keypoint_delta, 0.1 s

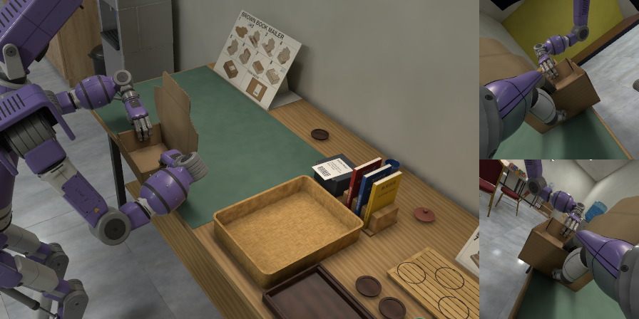R -200 1055 1297, -19 93 32, -47 -37 80, 19, tips 16 35 122, 21 69 125, 4 70 124, -12 71 121. L -322 1054 1504, 19 93 -32, -47 37 80, 17, tips 15 -33 123, 21 -65 126, 4 -66 125, -13 -67 121. Base. Camera 1894, 2 60 80, 100 -4 0

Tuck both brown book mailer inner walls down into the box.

R491495514510501485524519461t501510497i500490497m500496499r500498500 L509496486488501518475519540t501487496i499514495m500505498r500502499 B500500500
